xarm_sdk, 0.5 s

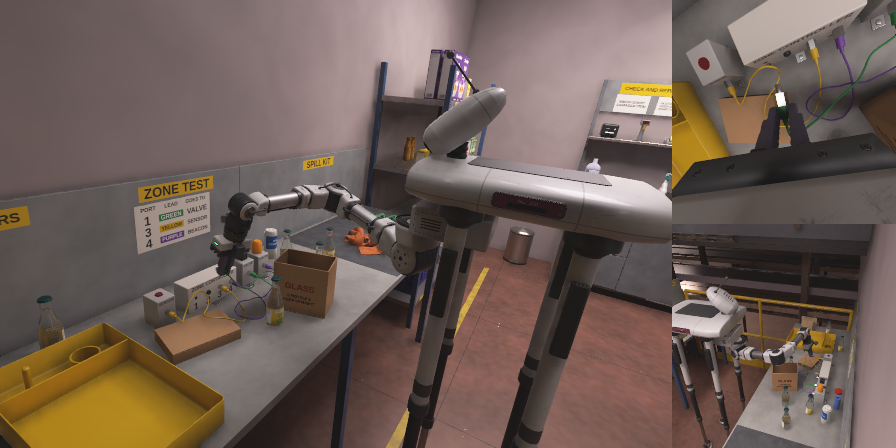R 746 253 1030, 28 6 -96, -19 -98 -12, 14. Base. Camera -13 1025 1562, 43 -85 -32, -88 -48 9
arm.set_servo_cartesian([746.4, 253.0, 1029.8, -173.1, -15.0, -12.6])
arm.set_gripper_position(109)
base.move(0.0, 0.0, 0.0)

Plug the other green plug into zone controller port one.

arm.set_servo_cartesian([779.1, 289.3, 932.5, -175.8, -17.5, -3.8])
arm.set_gripper_position(2)
